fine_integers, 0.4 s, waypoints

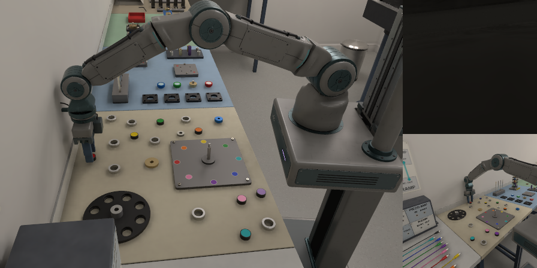R 726 140 872, 0 1 -100, 17 -99 -1, 37. Base. Camera 414 880 1490, 0 -81 -58, -100 -3 5
72555,13998,87241,-31224,-2639,67,3659,0,0,0

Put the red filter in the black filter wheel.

72482,13964,86911,-31225,-2635,59,3659,1,0,1
